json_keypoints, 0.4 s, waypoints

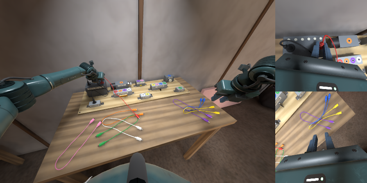R 435 -384 215, 41 -11 -91, -26 -97 0, 26. L 742 287 135, 66 -1 -75, -1 -100 0, 13. Base. Head 0 38. Camera 114 -1 513, 79 0 -62, 0 -100 0
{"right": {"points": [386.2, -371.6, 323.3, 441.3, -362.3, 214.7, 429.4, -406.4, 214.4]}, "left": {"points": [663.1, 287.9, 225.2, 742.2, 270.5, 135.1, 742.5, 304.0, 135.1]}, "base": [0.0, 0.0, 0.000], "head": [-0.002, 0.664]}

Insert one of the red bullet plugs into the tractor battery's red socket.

{"right": {"points": [387.2, -371.5, 323.1, 442.2, -362.1, 214.4, 430.3, -406.3, 214.2]}, "left": {"points": [662.8, 287.7, 208.6, 740.8, 276.8, 117.5, 741.0, 297.3, 117.5]}, "base": [0.2, -0.2, 0.000]}
